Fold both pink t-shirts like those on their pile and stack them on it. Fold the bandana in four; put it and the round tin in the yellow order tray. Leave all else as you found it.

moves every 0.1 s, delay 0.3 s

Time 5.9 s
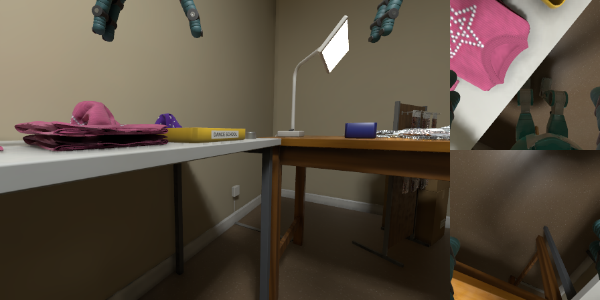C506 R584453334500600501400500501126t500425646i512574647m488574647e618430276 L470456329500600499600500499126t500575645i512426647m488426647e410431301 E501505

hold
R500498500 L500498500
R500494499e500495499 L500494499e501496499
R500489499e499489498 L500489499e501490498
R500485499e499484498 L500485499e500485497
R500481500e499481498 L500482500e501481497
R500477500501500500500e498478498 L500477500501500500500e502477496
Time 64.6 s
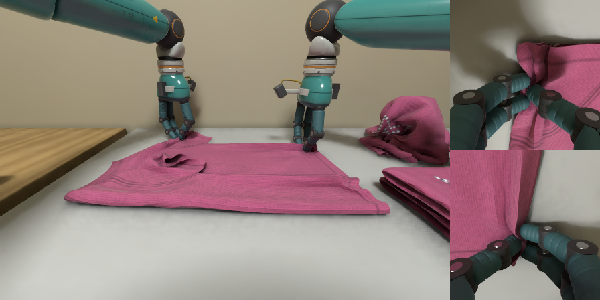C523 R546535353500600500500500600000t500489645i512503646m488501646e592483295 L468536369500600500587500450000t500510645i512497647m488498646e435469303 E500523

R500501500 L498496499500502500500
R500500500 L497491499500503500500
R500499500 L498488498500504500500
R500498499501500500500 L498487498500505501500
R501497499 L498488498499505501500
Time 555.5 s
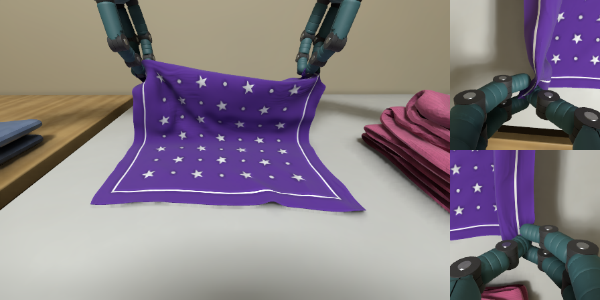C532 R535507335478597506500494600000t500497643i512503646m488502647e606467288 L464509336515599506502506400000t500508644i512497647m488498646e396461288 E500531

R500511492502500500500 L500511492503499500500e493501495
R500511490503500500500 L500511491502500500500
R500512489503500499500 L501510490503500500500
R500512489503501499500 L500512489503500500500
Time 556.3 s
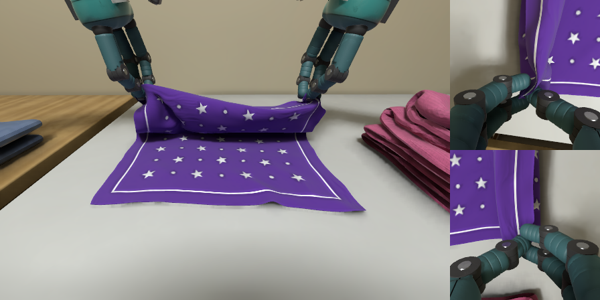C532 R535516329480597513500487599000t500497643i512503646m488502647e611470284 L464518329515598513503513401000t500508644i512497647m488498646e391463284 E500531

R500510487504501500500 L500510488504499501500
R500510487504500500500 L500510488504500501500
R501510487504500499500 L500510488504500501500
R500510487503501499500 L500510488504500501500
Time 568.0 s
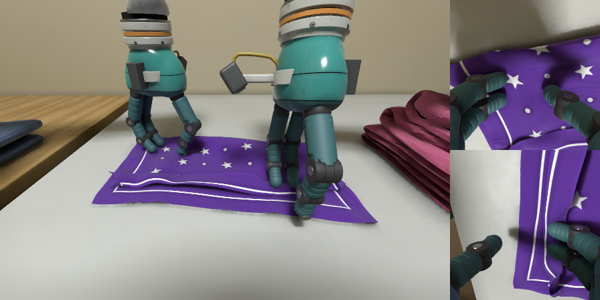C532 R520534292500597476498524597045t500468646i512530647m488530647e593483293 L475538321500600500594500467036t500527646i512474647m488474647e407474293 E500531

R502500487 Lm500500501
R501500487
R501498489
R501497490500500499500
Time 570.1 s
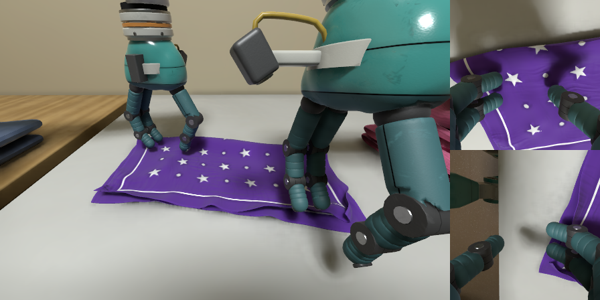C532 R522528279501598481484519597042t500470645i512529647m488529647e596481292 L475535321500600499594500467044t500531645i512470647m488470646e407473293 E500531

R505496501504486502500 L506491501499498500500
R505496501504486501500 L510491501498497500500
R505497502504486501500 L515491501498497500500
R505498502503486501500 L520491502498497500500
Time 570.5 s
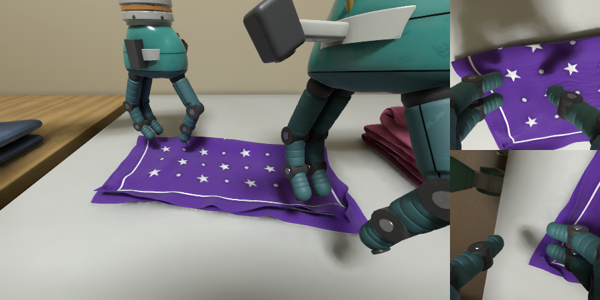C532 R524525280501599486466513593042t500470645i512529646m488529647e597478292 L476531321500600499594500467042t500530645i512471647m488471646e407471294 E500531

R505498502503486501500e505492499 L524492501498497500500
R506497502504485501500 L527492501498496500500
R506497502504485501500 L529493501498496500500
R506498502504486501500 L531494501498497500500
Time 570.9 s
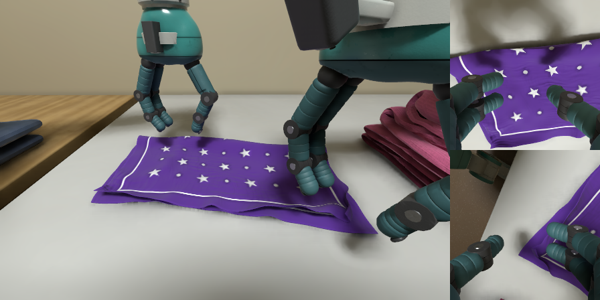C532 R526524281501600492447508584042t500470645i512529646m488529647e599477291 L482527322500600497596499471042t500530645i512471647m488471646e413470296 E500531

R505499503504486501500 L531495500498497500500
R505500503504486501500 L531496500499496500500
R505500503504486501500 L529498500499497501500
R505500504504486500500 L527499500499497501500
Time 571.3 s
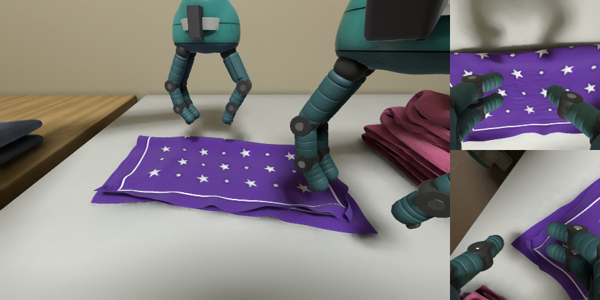C532 R528522282501600498429502571042t500470645i512529646m488529647e601474290 L494524322500600493597498476042t500530645i512471647m488471646e425469300 E500531

R504500505503485500500 L527500500499497501500
R503501507503485500500 L528501499499497502500
R503502508503486500500 L528502498499498502500
R504503508504486500500 L528503497499498502500
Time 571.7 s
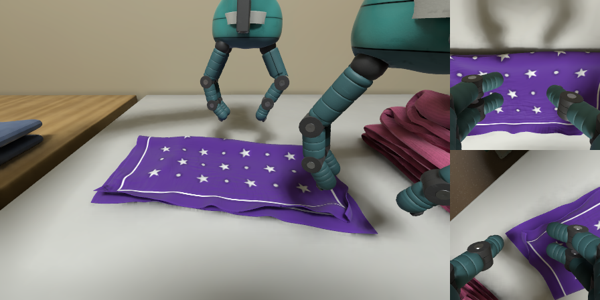C532 R530522283500600504416498554042t500470645i512529646m488529647e604473289 L507523322499600491598499481042t500530645i512471647m488471646e438468302 E500531

R504503508504486500500 L527503497499497502500
R503503508503486499500 L526503497499497502500
R503504507503486499500 L525504497499498501500
R504505506503488500500 L522505497499498501500
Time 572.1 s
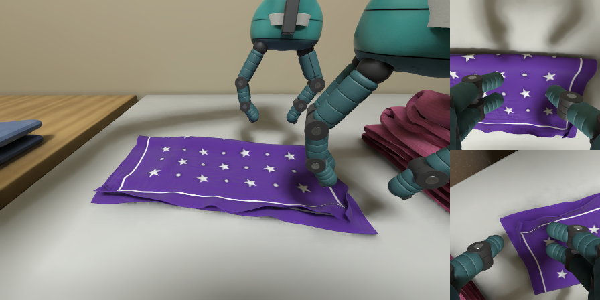C532 R532523287499600509406496534042t500470645i512529646m488529647e607472287 L519524322496599489599502485042t500530645i512471647m488471646e453467301 E500531

R504507504502493500500 L518507497
R504509503501497500500 L516510498
R504512502 L513515498500500500500
R503514502 L511517498
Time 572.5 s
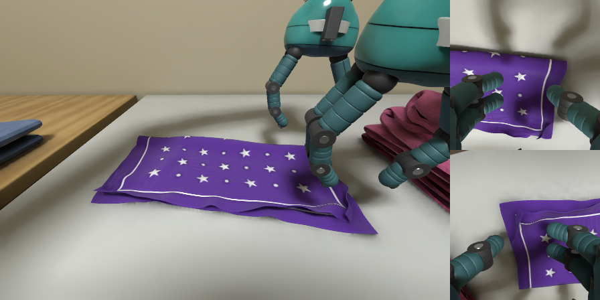C532 R533525290498599514401496514042t500470645i512529646m488529647e609472285 L530525321494599487599504489042t500530645i512471647m488471646e466467298 E500531

R503513501 L509516498
R502510500 L506511499
R501506500 L503506499
hold
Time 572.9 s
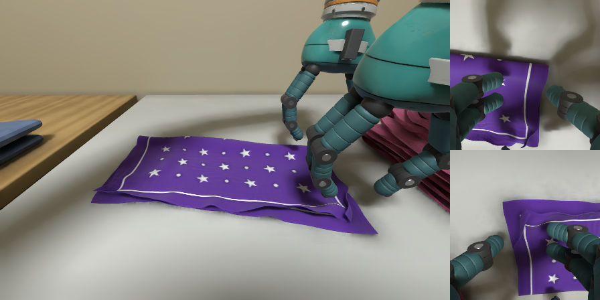C532 R535530291498599514401496511042t500470645i512529646m488529647e611474283 L536531320494599486599505489042t500530645i512471647m488471646e473469295 E500531

hold
hold
R500501500 L500502500
R500503501500499500500 L500504499
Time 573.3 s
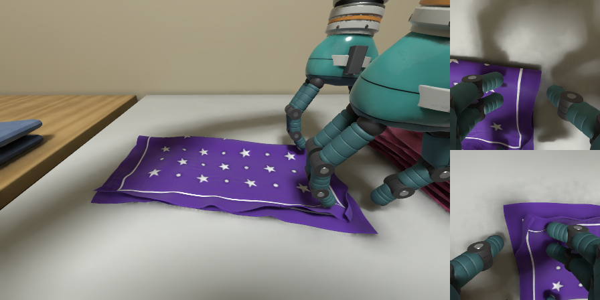C532 R536533291498599514401496511042t500470645i512529646m488529647e612476282 L538534320494599487599504489042t500530645i512471647m488471646e475471294 E500531

R500505501 L499506498
R499507500 L499507498499500500500
R499507500 L499508498
R499507500 L499508498
R499507500 L499507498
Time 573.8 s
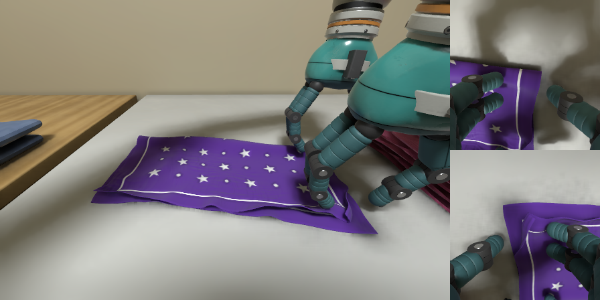C532 R536534291497599514401496510042t500470645i512529646m488529647e612476282 L538536319494599487599504489042t500530645i512471647m488471646e475472294 E500531

R499507500 L499507498499500501500
R500506501 L499506498
R500504500 L499505498499500501500
R500503500t500500501 L499504499
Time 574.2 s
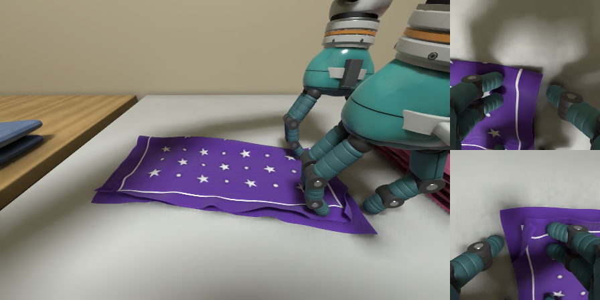C532 R535537292498599514401496510042t500470645i512529646m488529647e611478282 L538538319495599486599504489042t500530645i512471646m488471646e474473294 E500531

Ri500500501 L499503499t500501501
R500502500 Li500500501
Ri500501501 L499502499
R500502500 Lt500501501
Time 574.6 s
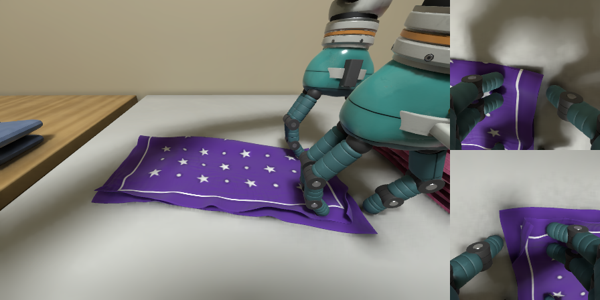C532 R535537292498599514401497510042t500470645i512529646m488529647e611478283 L538538319495599486599504490042t500530645i512471646m488471646e474473294 E500531

R500502500500500501500
Ri500501501
Li500499500
R500502500
hold
Ri500502500 Li500499500
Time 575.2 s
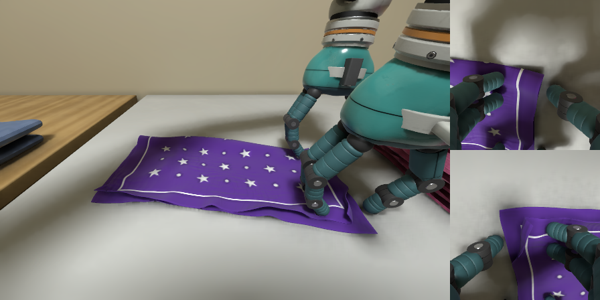C532 R535536292497599514401496510042t500470646i512528647m488529647e611478282 L538538319495599486599504490042t500530646i512471647m488471646e474473294 E500531

Rt500505500i500495500m500495500 Lt500495500i500505500m500505500
R500502500500500501500i500494500
R499502500t500505500m500495500 L498503500t500495500i500505500
R498502500500499502500t500505500i500494500m500495500 L498503500500500502500t500495500i500505500m500505500
Rt500505500i500494500m500495500 L497503500t500495500i500505500
R499503500500500502500t500505500i500494500m500495500 L497503500500500502500t500495500i500505500m500505500
Rt500505500i500494500m500495500 Lt500495500i500505500m500505500
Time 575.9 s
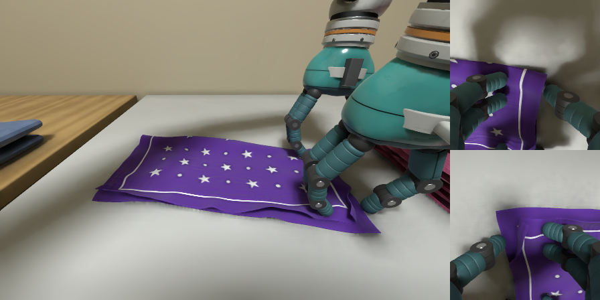C532 R535536292497599514401495510034t500473646i512524647m488525647e611478282 L538538318495599485599504490035t500527646i512475647m488475646e474473294 E500531

R498502500500500502500t500505500i500494500m500495500 L498503501500500502500t500495500i500505500
R498502500500500502500t500505500i500494500m500495500 L497503501t500495500i500505500m500505500
R498502501500500502500t500505500i500494500m500495500 L497503501500500502500t500495500i500505500m500505500
R499503501500500502500t500505500i500494500m500495500 Lt500495500i500505500
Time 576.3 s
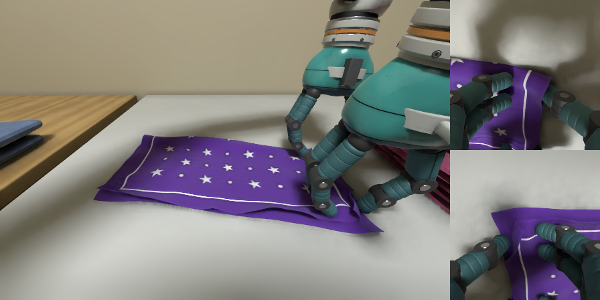C532 R535536292495599515401494510025t500477646i512518647m488519647e612478282 L537538318494599486599505490025t500523645i512480647m488480646e474473294 E500531

R499503500t500505500i500494500m500495500 L498503500500501502500t500495500i500505500m500505500
R499502500500500502500t500504500i500494500m500495500 Lt500495500i500505500m500505500
Rt500505500i500494500m500495500 L498503501t500496500i500505500m500505500
R500503500500500501500t500505500i500494500m500495500 L498503501t500496500i500505500m500505500
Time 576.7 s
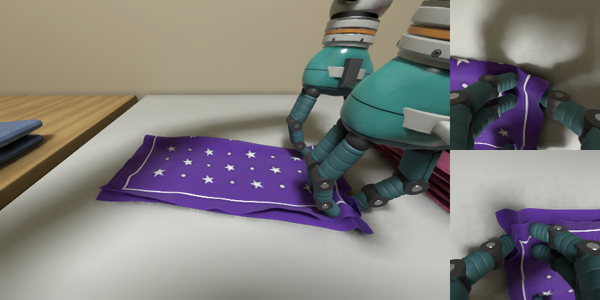C532 R534536292493599515401491509013t500482645i512511647m488513647e613478281 L536538319492599486599506490015t500518645i512486647m488485646e475473294 E500531

R499503500500500501500i500494500m500495500 L498503500500500502500t500496500i500505500m500505500
R499503500500500501500t500505500i500497500m500495500 L498503500t500496500i500505500m500505500
R500503500500500501500t500501499i500500499m500494499 L498503500t500496500i500504500m500505500
R500503500500500501500t500502499i500497499m500498499 L498504500499500501500t500495500i500505500m500506500
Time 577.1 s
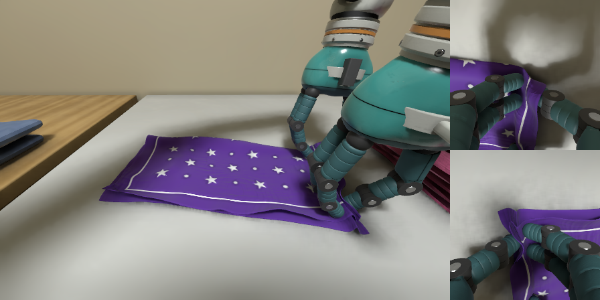C532 R533536292491598515401489509003t500487646i512505647m488508647e613479280 L536538319491599486599507489004t500513645i512491646m488491647e475473294 E500531

Rt500513494i500488495m500490495 Lt500499500i500506500m500506500
R500502500t500524488i500479490m500482490 L498504500t500497499i500502499m500503499
Rt500532481i500474485m500477486 L499504500t500485493i500511495m500512494
L499503500t500474486i500519490m500520489
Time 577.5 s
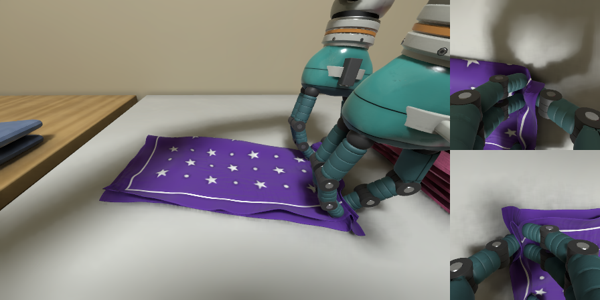C532 R533536292490598515401488509001t500487646i512505647m488505647e614479280 L536537319490598486599509489000t500511646i512494647m488494648e476472294 E500531

Rm500477487 Lt500467480i500525486m500525485
hold
L500503501
R500503500 Lt500469481
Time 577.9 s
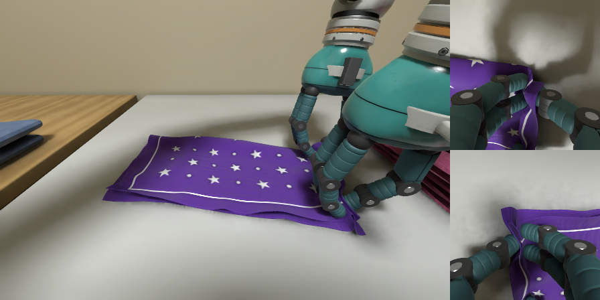C532 R533536292490598515401488509000t500487646i512503647m488504646e614478280 L535537319489598486599509488000t500511646i512495647m488496647e476472294 E500531

L500503501
Rt500531482
hold
hold
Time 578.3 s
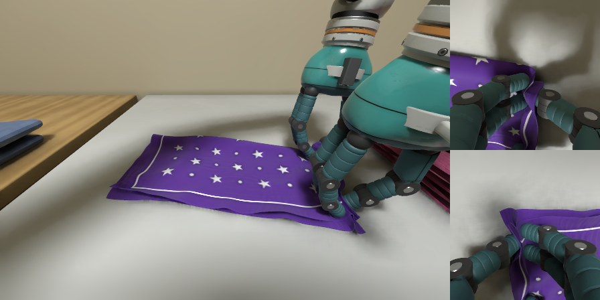C532 R533536292489598515401488509000t500487646i512503647m488504646e614479280 L535537319489598485599509488000t500510646i512496647m488497647e476472294 E500531

R499500500 L499501501
R499498500 L499499501500499500500
R498495500500500499500 L499496502
R498493499 L498493502500499500500
R497491498500500499500 L497491502m500522487
R496490498500500499500 L496489502500498499500
R495489499500499498500 L496488503
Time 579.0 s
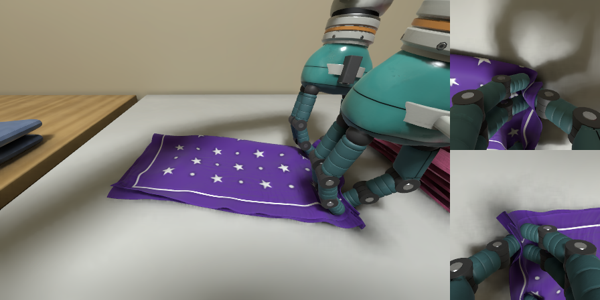C532 R533535292490598515401489509000t500488646i512503647m488504646e613478281 L535537318489598485599509489000t500509646i512496647m488499646e475472294 E500531

R494488499500499498500 L495487504
R492487499500500499500 L494486503499499500500
R491486499500501499500 L492485503499499499500
R489485500 L489485504500500499500
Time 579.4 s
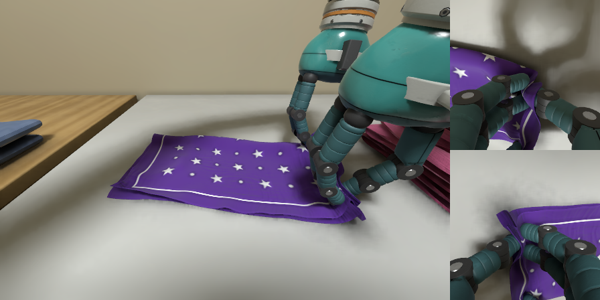C532 R531531292492598516401490509000t500488646i512503647m488504646e611476283 L534532318490598484599509491000t500509646i512496647m488499646e473470295 E500531

R488485501499500498500 L487485504501501499500
R487486501499500498500 L487486504500500498500
R485488501499501498500 L486487505500500498500
R485490501 L486489505
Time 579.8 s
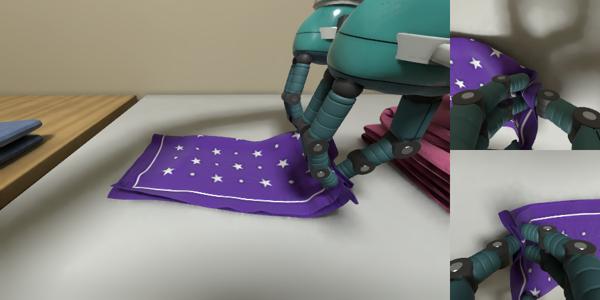C532 R528525293493598517401492510000t500488646i512503647m488504646e606474288 L530526319491598483599508491000t500509646i512496647m488499646e469467297 E500531

R485492501500501498500 L486491504500501498500
R484493501500501498500 L485493504500501498500
R482494501499501497500 L483494505500501497500
R481495501499502497500e475488512 L483494505500501497500
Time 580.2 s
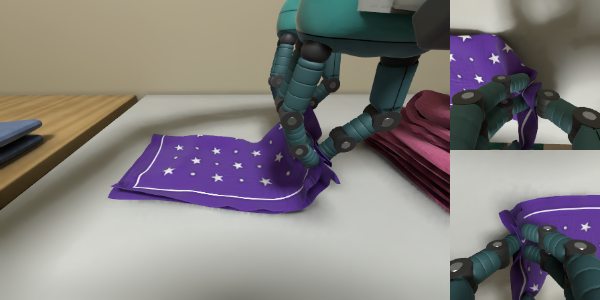C532 R522520294496599516401494511000t500488646i512503647m488504646e598472293 L525521320493598483599506490000t500509646i512496647m488499646e461465300 E500531

R481495501499502497500e475481511 L482495505500501497500
R481496501500501497500e476486510 L483496505500502497500
R481497502500501497500e475492508 L483497505500502497500
R481498501499502497500e475489507 L483497505500501497500
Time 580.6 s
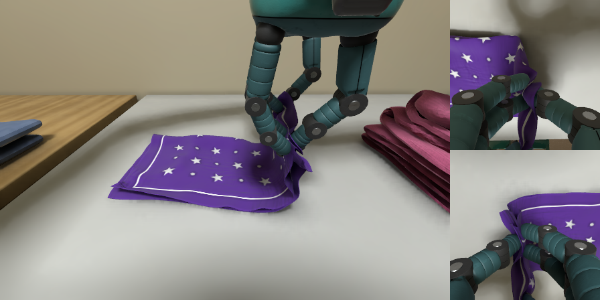C532 R514517295500599516401498513000t500488646i512503647m488504646e587469298 L518519321496599483599502487000t500509646i512496647m488499646e452465301 E500531

R481499501499502497500e476484506 L483498505500501497500
R482502501499501497500e475489505 L483502505499501496500
R482504501499501496500 L484503505499501495500
R482506501499501495500 L484506505499501495500
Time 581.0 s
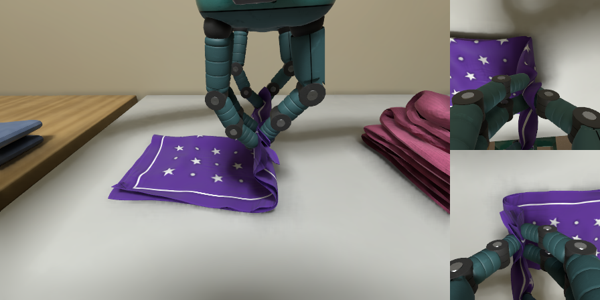C532 R507516296505599515401503515000t500488646i512503647m488504646e577464301 L511517322500599483599497485000t500509646i512496647m488499646e443465302 E500531

R482508501499501495500 L484508505500501495500
R483509501499501495500 L484510505500501495500
R483510501499501495500e474496501 L484510505500501495500
R484510501499501496500e475490500 L485509505499501495500
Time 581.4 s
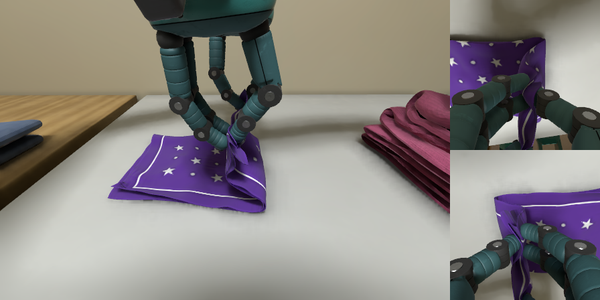C532 R499518297512598514402509517000t500488646i512503647m488504646e566461303 L504519323506598481598491483000t500509646i512496647m488499646e435468301 E500531

R485509500499501496500e477494499 L487508504499501496500
R487508500499501496500e479500498 L488508504500500496500
R488509500499501497500 L489509504500500496500
R489508500499500497500 L490508504500500497500
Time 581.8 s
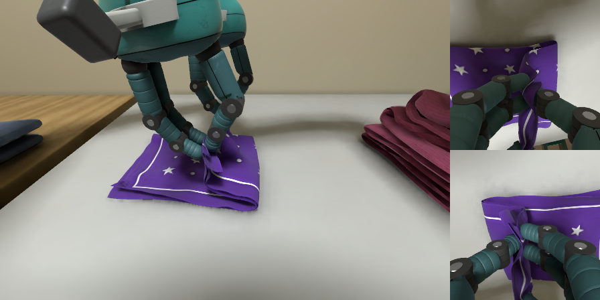C532 R492522298519597512403516519000t500488646i512503647m488504646e555460303 L498523324513597480597483481000t500509646i512496647m488499646e426472300 E500531

R490507499499500497500 L492507503500500497500
R492507499499500498500 L493506504500500497500
R493506499499500498500 L494505503500500497500
R494505499 L495504503
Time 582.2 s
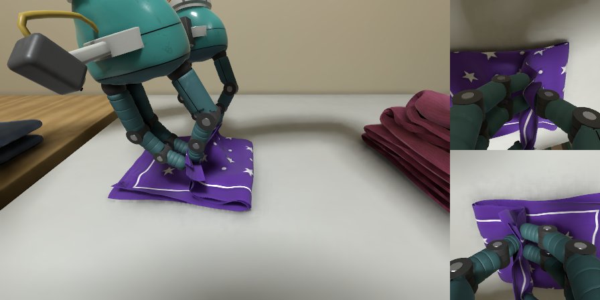C532 R488526299524596511404522520000t500488646i512503647m488504646e547461302 L493527325517596478596479480000t500509646i512496647m488499646e421475298 E500531

R495503499500500499500 L496503503
R497502498 L498501503500500499500
hold
hold
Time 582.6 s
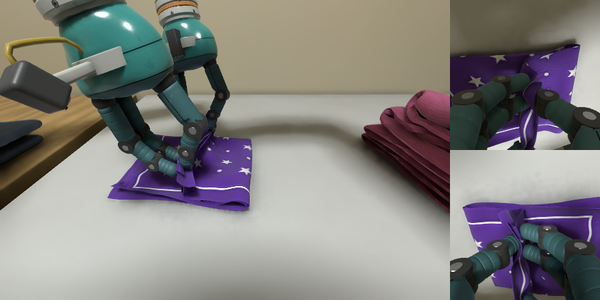C532 R485528300528596510405525520000t500488646i512503647m488504646e542462301 L490530325520595478595475480000t500509646i512496647m488499646e417477296 E500531

L500500502501499500500
hold
hold
hold
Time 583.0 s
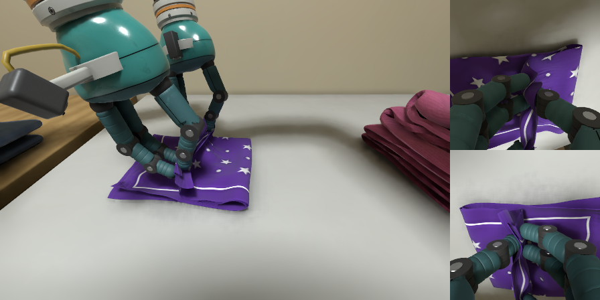C532 R484529300528595511405526520000t500488646i512503647m488504646e541463301 L490530325521595477594474480000t500509646i512496647m488499646e417477296 E500531

R497501499499501500500 L497499503
R494502499 L495500503
R491502500499501500500 L492501503501500500500
R489503501 L490502503
R488503501 L490503504
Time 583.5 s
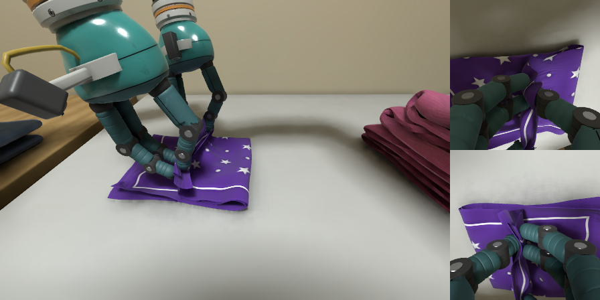C532 R484529300528595510406526521000t500488646i512503647m488504646e541463301 L489530325521595478595474480000t500509646i512496647m488499646e416477296 E500531

R488503501 L489503504
R488503500500501500500 L489503503500501500500
R489503500 L490503503
R491502500 L491502503
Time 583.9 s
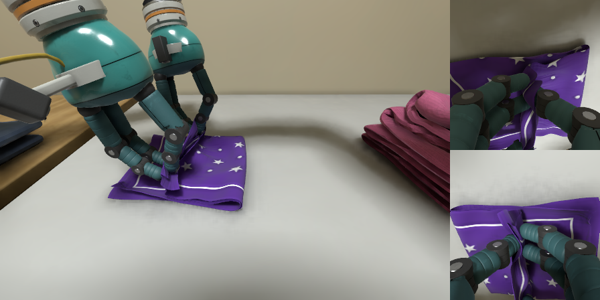C532 R479531301529595509406526521000t500488646i512503647m488504646e537464300 L485532326521595478594474479000t500508646i512496647m488500646e414477295 E500531

R493502500 L493501503
hold
R498500499
L500500501501500500500
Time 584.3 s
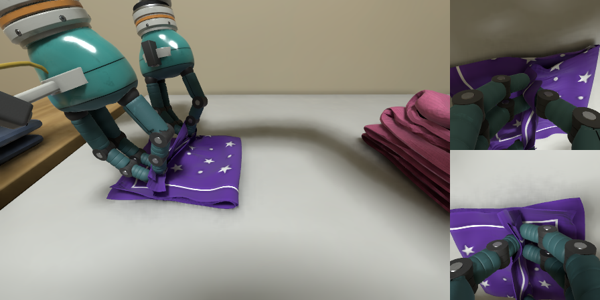C532 R475532301529595509406526522000t500488646i512503647m488504646e532465298 L481533327521595477594474478000t500508646i512496647m488500646e411478294 E500531

hold
hold
hold
L499499502500499499500
